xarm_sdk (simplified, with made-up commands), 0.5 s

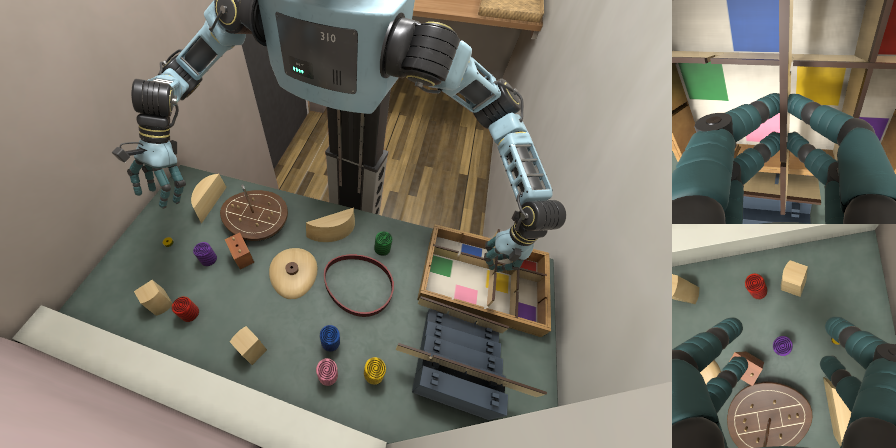R 491 -241 1174, 50 -1 -87, -1 -100 0, 63, tips 19 -40 131, 19 40 131, -19 40 131, -19 -40 131. L 153 553 952, 2 -8 -100, -16 98 -8, 0, tips 19 8 130, 19 -7 131, -19 -7 131, -19 8 131. Base. Camera 731 388 1769, -49 -29 -82, -47 88 -3
right.set_servo_cartesian([490.9, -241.0, 1174.0, -179.9, -29.9, -0.7])
right.set_gripper_position(483)
right.move_thumb(18.6, -39.8, 131.1)
right.move_index(18.6, 39.9, 131.3)
right.move_middle(-18.6, 39.9, 131.3)
right.move_ring(-18.6, -40.1, 131.1)
left.set_servo_cartesian([153.1, 552.9, 952.5, -175.4, 0.3, -170.9])
left.set_gripper_position(0)
left.move_thumb(18.7, 7.6, 129.8)
left.move_index(18.6, -6.7, 130.9)
left.move_middle(-18.6, -6.8, 130.7)
left.move_ring(-18.6, 7.7, 130.8)
base.move(0.0, 0.0, 0.0)

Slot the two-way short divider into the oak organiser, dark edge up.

right.set_servo_cartesian([491.0, -241.0, 1174.0, -179.9, -29.9, -0.7])
right.set_gripper_position(485)
right.move_thumb(18.6, -40.2, 131.2)
right.move_index(18.6, 39.8, 131.4)
right.move_middle(-18.6, 39.8, 131.4)
right.move_ring(-18.6, -40.1, 131.4)
left.set_servo_cartesian([152.4, 554.0, 929.1, -174.9, 0.4, -170.9])
left.move_thumb(18.7, -16.5, 114.7)
left.move_index(18.6, 30.7, 99.9)
left.move_middle(-18.6, 30.3, 100.4)
left.move_ring(-18.6, -30.1, 100.9)
base.move(-0.1, -0.1, 0.0)
